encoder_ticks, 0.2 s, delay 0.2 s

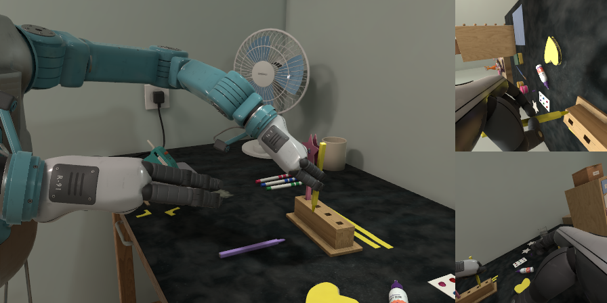R joints 38 19 -41 136 14 -65 90, 470 38 228, 17 89 -42, 98 -12 15, 96, tips 15 -12 123, 21 106 124, 4 106 125. L joints 82 72 -79 115 -142 44 169, 599 353 136, 58 48 -66, -57 82 8, 0, tips 18 -35 106, 19 -54 108, 7 -45 63. Torso joints 205. Camera 684 -344 402, -33 90 -29, 94 35 0
2486,2264,1579,3598,2209,1310,3069,96,15,-12,123,21,106,124,4,106,125,2979,2868,1152,3361,431,2554,3975,0,18,-35,106,19,-54,108,7,-45,63,205

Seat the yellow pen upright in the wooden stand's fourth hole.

2486,2264,1579,3598,2209,1309,3070,96,15,-12,123,21,106,124,4,106,125,2819,2829,1316,3268,371,2494,4002,0,18,-38,104,19,-51,106,7,-45,63,205
